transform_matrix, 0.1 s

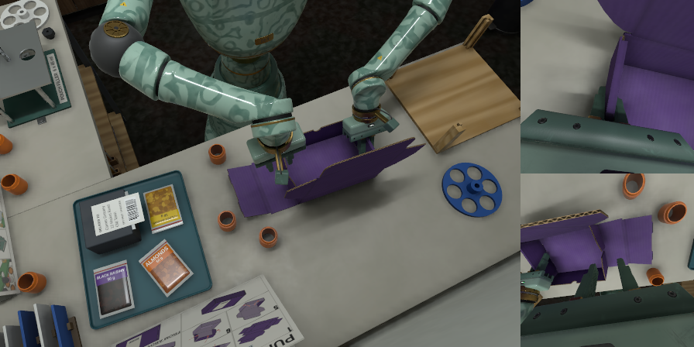R 554 -153 165, 0 13 -99, -8 -99 -13, 36. L 572 112 22, 48 -3 -88, -9 -100 -2, 9. Camera 851 -346 907, -36 18 -92, 42 91 1
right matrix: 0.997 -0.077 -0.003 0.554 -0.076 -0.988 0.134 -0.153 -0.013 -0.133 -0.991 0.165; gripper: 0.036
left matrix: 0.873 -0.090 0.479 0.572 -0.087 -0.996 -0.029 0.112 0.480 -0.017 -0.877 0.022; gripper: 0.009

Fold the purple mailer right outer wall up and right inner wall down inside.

right matrix: 0.997 -0.080 -0.012 0.552 -0.078 -0.992 0.097 -0.178 -0.020 -0.096 -0.995 0.165
left matrix: 0.856 -0.079 0.511 0.574 -0.096 -0.995 0.007 0.114 0.508 -0.055 -0.859 0.012; gripper: 0.000
